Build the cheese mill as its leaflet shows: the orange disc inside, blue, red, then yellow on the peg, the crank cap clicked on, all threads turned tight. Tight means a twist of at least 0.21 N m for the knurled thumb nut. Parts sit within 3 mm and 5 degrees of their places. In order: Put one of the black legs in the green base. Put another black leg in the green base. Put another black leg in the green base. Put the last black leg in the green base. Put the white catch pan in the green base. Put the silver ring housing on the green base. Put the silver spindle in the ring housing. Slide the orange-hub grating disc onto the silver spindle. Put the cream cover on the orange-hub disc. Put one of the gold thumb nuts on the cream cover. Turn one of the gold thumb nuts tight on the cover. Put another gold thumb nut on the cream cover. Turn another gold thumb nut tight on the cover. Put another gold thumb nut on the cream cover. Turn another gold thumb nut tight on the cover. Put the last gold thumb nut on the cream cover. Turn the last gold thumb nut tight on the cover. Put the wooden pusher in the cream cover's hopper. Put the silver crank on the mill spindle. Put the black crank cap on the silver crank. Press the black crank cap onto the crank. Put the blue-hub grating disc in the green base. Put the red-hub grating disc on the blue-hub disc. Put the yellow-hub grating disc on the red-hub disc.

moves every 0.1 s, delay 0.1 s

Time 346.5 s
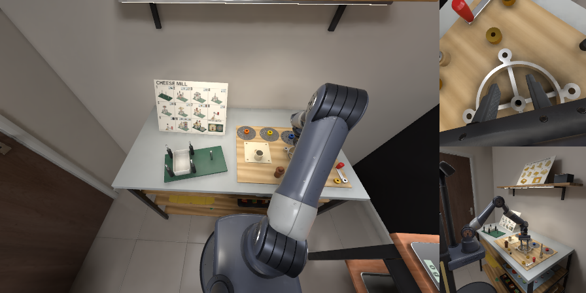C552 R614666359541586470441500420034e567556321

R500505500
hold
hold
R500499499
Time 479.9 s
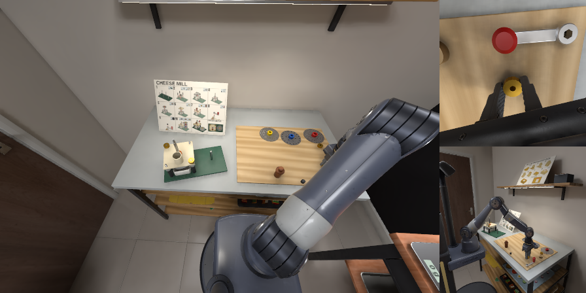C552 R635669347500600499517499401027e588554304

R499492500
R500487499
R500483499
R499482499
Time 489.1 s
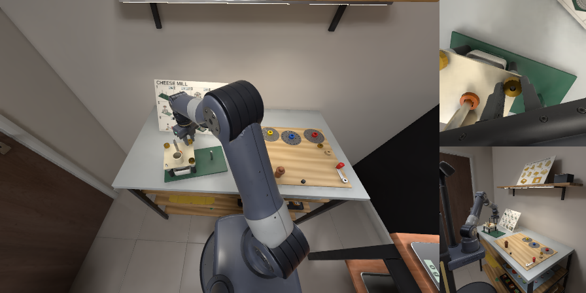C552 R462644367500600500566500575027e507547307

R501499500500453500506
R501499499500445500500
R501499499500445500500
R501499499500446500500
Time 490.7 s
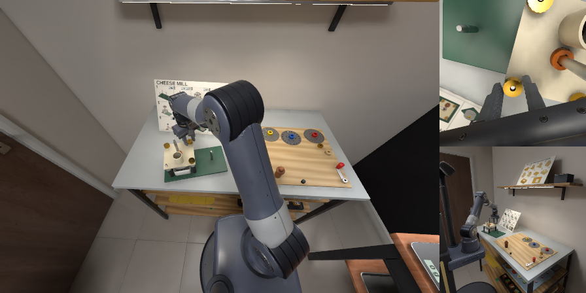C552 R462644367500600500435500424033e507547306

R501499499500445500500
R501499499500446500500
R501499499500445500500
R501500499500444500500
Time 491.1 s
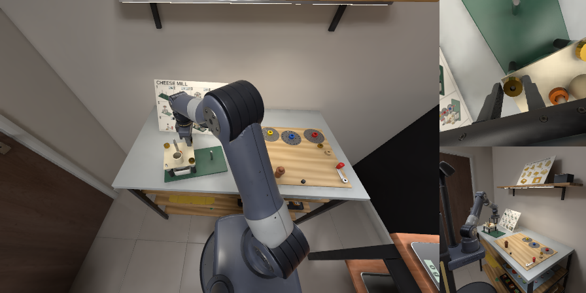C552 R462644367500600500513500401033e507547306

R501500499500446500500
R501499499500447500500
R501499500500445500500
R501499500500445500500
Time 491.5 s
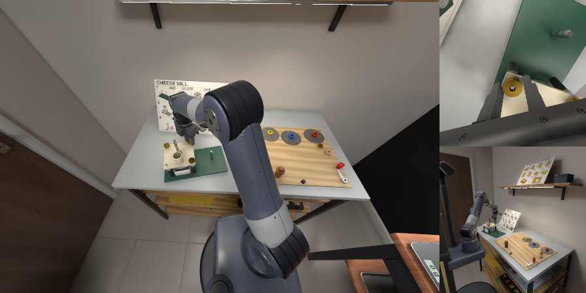C552 R462644367500600500582500442033e507547306

R501499499500445501500
R501499499500446501500
R501499499501454500487
R501499499501492500500
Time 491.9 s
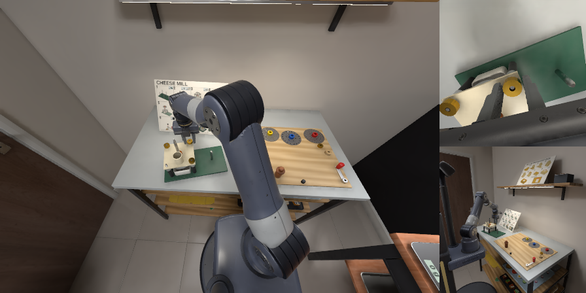C552 R462644367500600500596500528028e507547306

R501499499500532500500
R502499499500551500500
R501499499500555500500
R501499499500554500490
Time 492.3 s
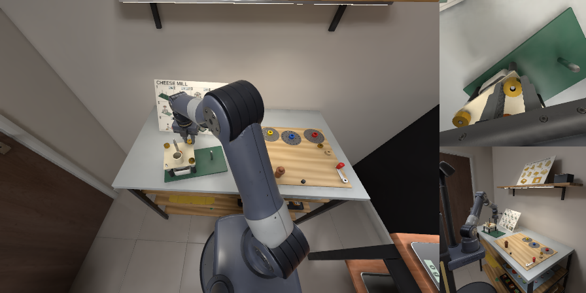C552 R462644367500600500597500475027e507547306

R501499499500554500500
R501499499500554500500
R501499499500554500500
R501499499500554501500
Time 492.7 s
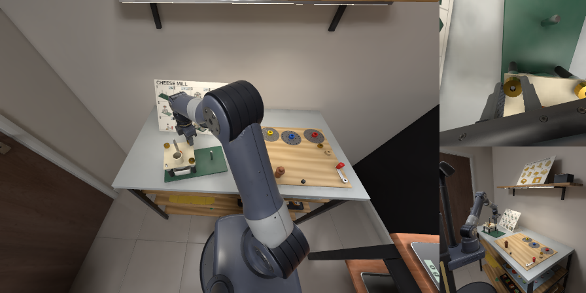C552 R462644367500600500547500412027e507547306

R501499499500555501500
R501499499500555500500
R501499499500555500500
R501499500500555500500
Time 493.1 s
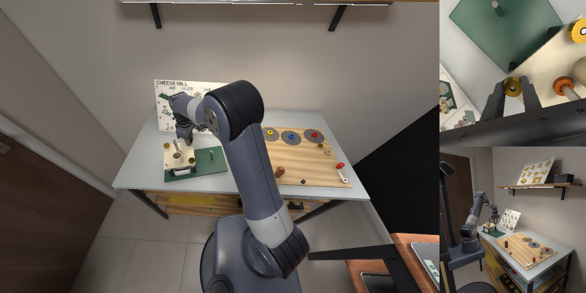C552 R462644367500600500456500410027e507547306

R501499500500554500500
R501499500500555500500
R501499500500555500500
R501499500500555500500
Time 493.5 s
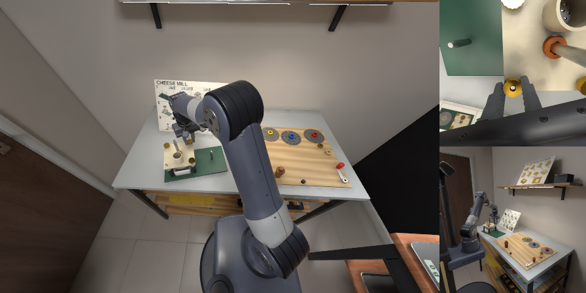C552 R462644367500600500404500472027e507547307

R501499500500554500500
R501499500500555500500
R501499500500555500500
R502499500500555500500
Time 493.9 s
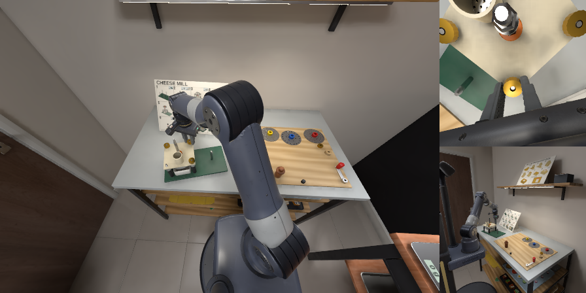C552 R462644367500600500410500543027e507547307

R502499500500554500500
R502499500500554500500
R502499500500555500500
R502499500500555500500
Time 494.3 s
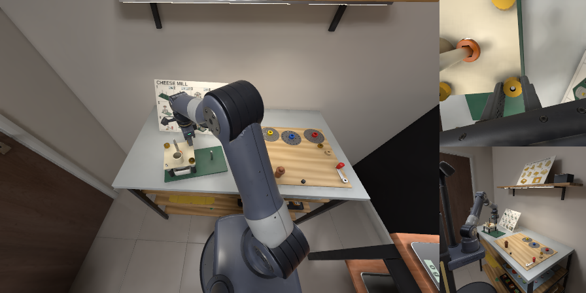C552 R462644367500600500481500598027e507547307

R502499499500555500500
R502499499500555500500
R502499499500551500500
R502499499500532500500
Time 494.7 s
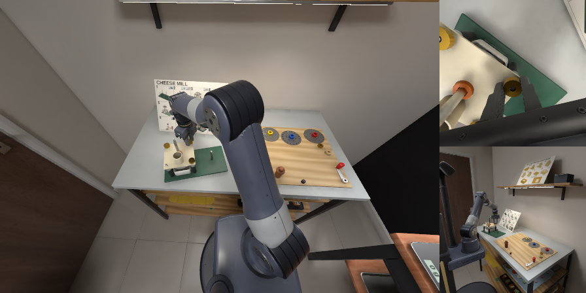C552 R462644367500600500550500586027e507547306

R502499499500511500500
hold
hold
R502499499500476500510
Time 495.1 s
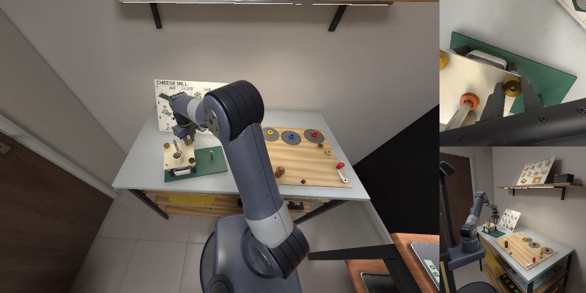C552 R462644367500600500566500575027e507547306

R502499499500453500507
R501499499500445500500
R501500499500444500500
R501500499500446500500
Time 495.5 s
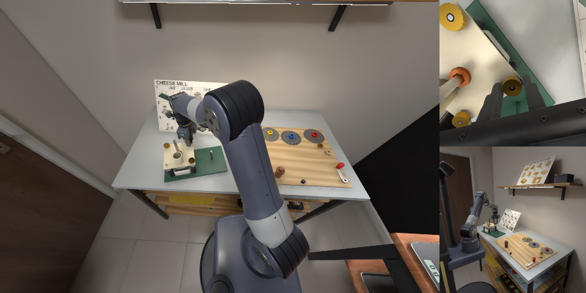C552 R462644367500600500506500600034e507547306

R501499499500446500500
R501499499500445500500
R501499499500446500500
R501499499500446500500
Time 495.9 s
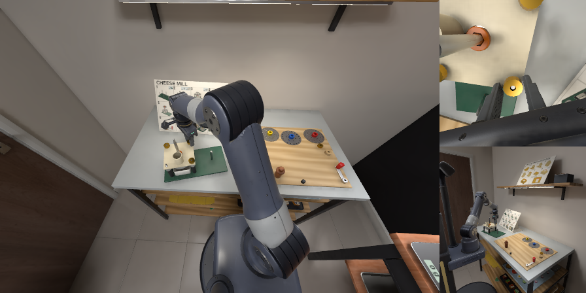C552 R462644367500600500430500571034e507547306

R501499500500445500500
R501499500500446500500
R501500499500445500500
R501499499500446500500
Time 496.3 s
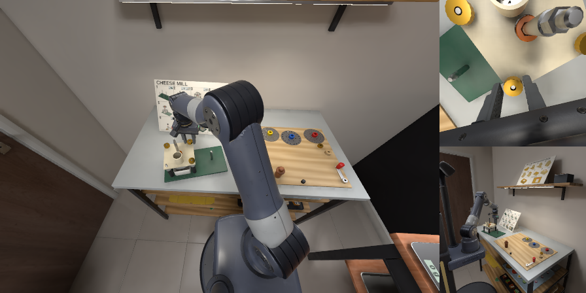C552 R462644367500600500401500486034e507547306

R501499499500446500500
R501499499500445500500
R501499499500444500500
R500499499500446500500
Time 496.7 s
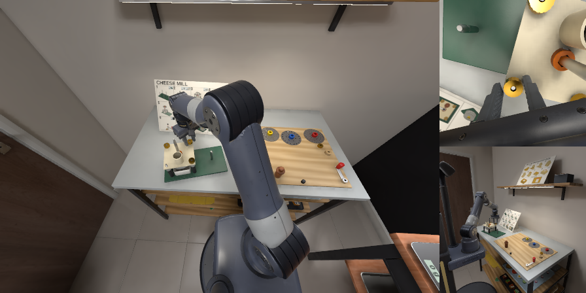C552 R462644367500600500444500417034e507547306

R500499500500445500500
R501500500500445500500
R502500499500445500500
R501499499500446500500
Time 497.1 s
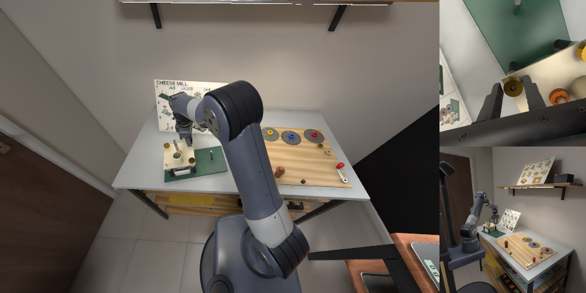C552 R462644367500600500523500403034e507547307

R501498499500445501500
R501499499500445501500
R501499499500446500500
R501499499501446500500
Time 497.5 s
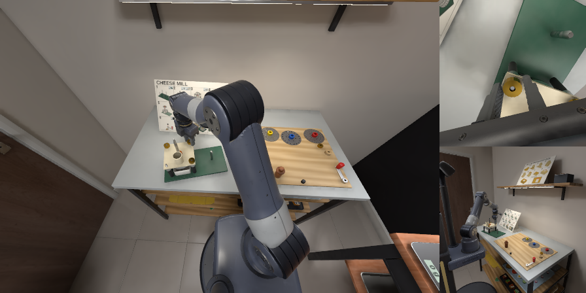C552 R462644367500600499588500452034e507547307

R501499500501445500500
R501499500500446500500
R501500499500454500487
R501500499500492500500
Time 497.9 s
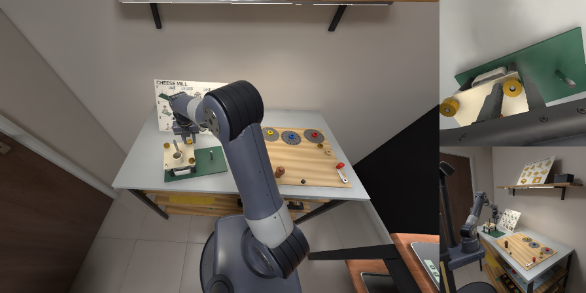C552 R462644367500600500598500521034e507547306

R501499499500533500500
R501499500500551500500
R501499500500555500500
R501499500500555500491
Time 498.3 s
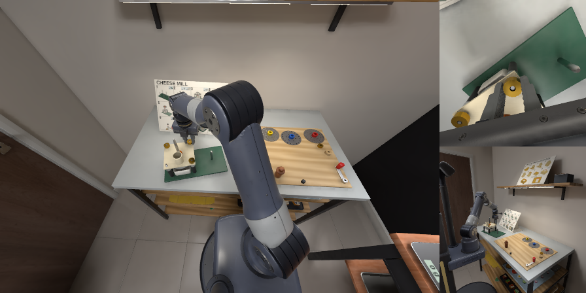C552 R462644367500600500597500476026e507547307

R501499500500555500500
R502499500500554500500
R502499500500556500500
R502499499500554500500
